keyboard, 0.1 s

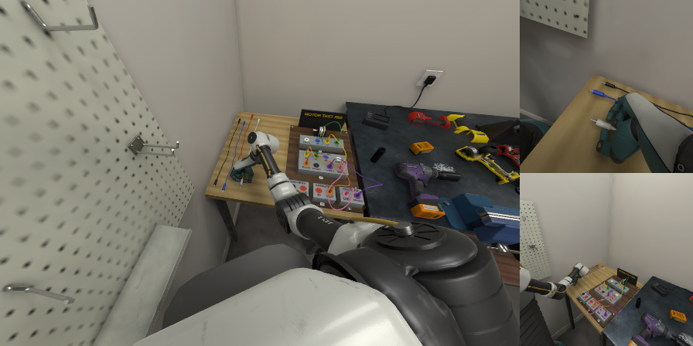R -83 670 437, -6 92 -39, -99 0 16, 7, tips 18 31 106, 18 63 108, 6 44 74, -10 40 67, -21 39 59. Base. Head -22 53. Camera 666, 0 81 59, 100 0 0

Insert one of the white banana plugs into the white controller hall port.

> x4 index 1 -2 0
